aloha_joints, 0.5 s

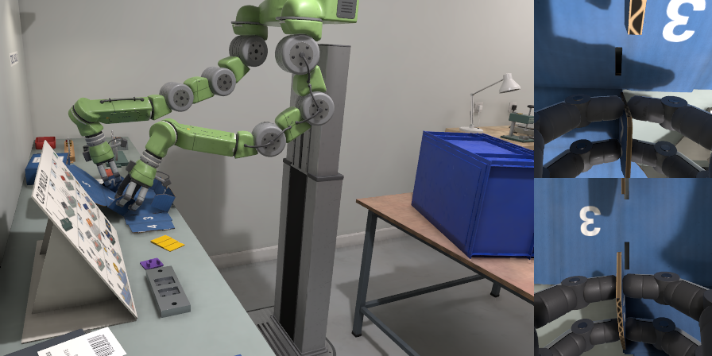R joints -11 48 12 28 51 -133 -33, 592 -92 43, -29 -2 -96, -5 100 0, 0, tips 18 -8 129, 18 6 130, -18 7 131, -18 -7 131. L joints -13 -24 66 57 14 -81 -50, 584 120 37, 52 3 -85, -4 100 0, 1, tips 19 10 130, 18 -7 130, -18 -8 132, -18 9 132. Torso joints 829. Base. Camera 683 1350 505, -40 -87 -29, -92 40 5
[-0.224, -0.412, 1.146, 0.995, 0.249, -1.415, -0.881, 0.00, 0.019, 0.010, 0.130, 0.018, -0.007, 0.130, -0.018, -0.008, 0.132, -0.018, 0.009, 0.132, -0.186, 0.842, 0.205, 0.493, 0.893, -2.318, -0.574, 0.00, 0.018, -0.008, 0.129, 0.018, 0.006, 0.130, -0.018, 0.007, 0.131, -0.018, -0.007, 0.131, 0.829, 0.000, 0.000, 0.000]

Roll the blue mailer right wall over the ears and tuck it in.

[-0.226, -0.414, 1.144, 0.997, 0.244, -1.409, -0.882, 0.18, 0.019, 0.020, 0.130, 0.018, -0.019, 0.130, -0.018, -0.020, 0.130, -0.018, 0.020, 0.131, -0.187, 0.838, 0.208, 0.496, 0.890, -2.319, -0.573, 0.00, 0.018, 0.005, 0.119, 0.018, -0.019, 0.109, -0.018, -0.018, 0.110, -0.018, 0.019, 0.110, 0.829, 0.000, 0.000, -0.001]
